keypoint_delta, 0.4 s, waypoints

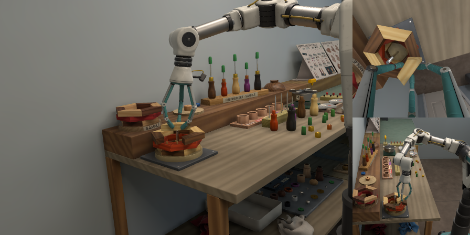R -14 263 1056, -16 99 -2, -10 -4 -99, 35, tips 0 -30 200, 17 12 198, -16 12 198. Base. Camera 403, -2 22 98, 100 7 0

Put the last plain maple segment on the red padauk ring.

R478515480506498493491499527t500510498i498493499m502493499 B500500500
